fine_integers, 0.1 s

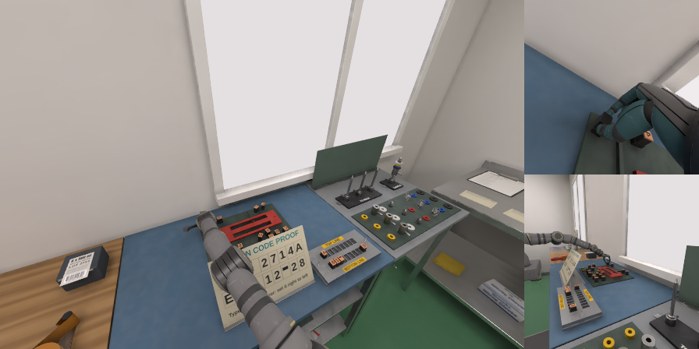R 765 75 37, 26 11 -96, 94 -25 22, 9, tips 13 23 104, 13 54 106, 5 37 62. Base. Head -26 31. Camera 21 119 742, 77 -38 -52, -45 -90 0
76452,7530,3684,23951,18758,4243,928,1291,2337,10443,1260,5387,10563,518,3663,6171,0,0,0,-4615,5458

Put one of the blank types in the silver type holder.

76424,7512,3611,23952,18762,4235,0,1393,3897,9936,1560,3585,9970,517,3664,5899,-3,-2,0,-4615,5458
